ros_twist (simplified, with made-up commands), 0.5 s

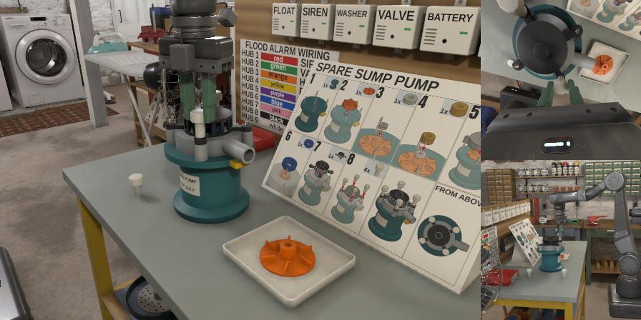R 474 -181 215, 0 0 -100, 39 -92 0, 28. Base. Camera 156 -691 396, 57 72 -41, 78 -62 -1

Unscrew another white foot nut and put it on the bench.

twist: {linear: {x: 0.000, y: 0.001, z: 0.000}, angular: {x: 0.00, y: 0.00, z: 2.06}}
gripper: {position: 0.018}
cmd_vel: {linear: {x: 0.000, y: 0.000}, angular: {z: 0.000}}
